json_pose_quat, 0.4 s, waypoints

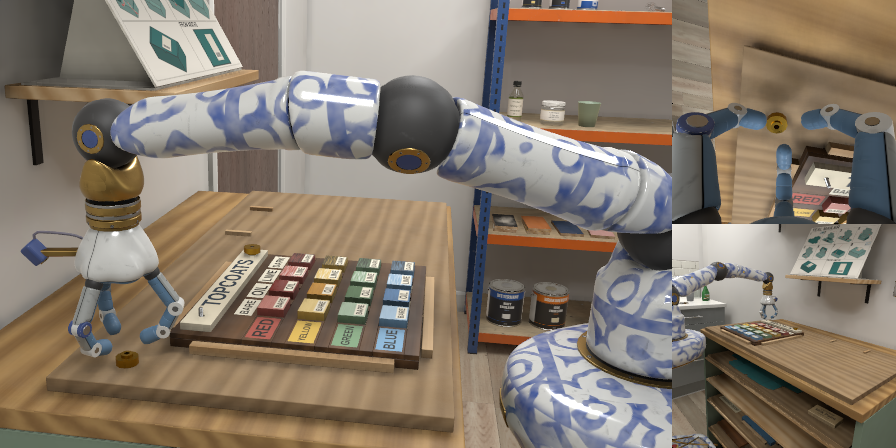R 684 97 41, 1 -2 -100, -28 -96 2, 41, tips 0 -29 132, 25 14 133, -25 14 133. Base. Camera 338 812 418, 12 -95 -28, -99 -14 3
{"arm": {"position": [0.684, 0.097, 0.041], "rotation": [0.011, 0.990, -0.142, 0.008], "gripper": 0.041, "thumb": [0.000, -0.029, 0.132], "index": [0.025, 0.014, 0.133], "middle": [-0.025, 0.014, 0.133]}, "base": [0.000, 0.000, 0.000]}

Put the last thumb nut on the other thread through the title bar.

{"arm": {"position": [0.682, 0.094, 0.030], "rotation": [0.013, 0.963, -0.268, 0.008], "index": [0.025, 0.015, 0.133], "middle": [-0.025, 0.014, 0.132]}}
